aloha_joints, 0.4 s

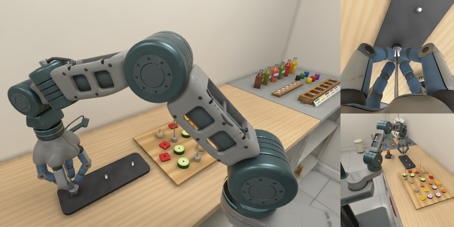R joints -17 -22 37 76 0 67 -122, 582 337 78, 0 0 -100, -94 33 0, 21, tips 0 -20 158, 19 0 157, 0 20 158, -20 0 157. Torso joints 582. Base. Camera 115 343 516, 67 -53 -52, -62 -78 -1
[-0.290, -0.383, 0.647, 1.333, 0.002, 1.161, -2.132, 0.13, 0.000, -0.020, 0.158, 0.019, 0.000, 0.157, 0.000, 0.020, 0.158, -0.020, 0.000, 0.157, 0.582, 0.000, 0.000, 0.000]

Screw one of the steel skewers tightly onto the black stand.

[-0.210, -0.490, 0.672, 1.289, 0.004, 1.181, -2.878, 0.06, 0.000, -0.015, 0.158, 0.015, 0.000, 0.157, 0.000, 0.014, 0.158, -0.015, 0.000, 0.157, 0.582, 0.000, 0.000, 0.000]
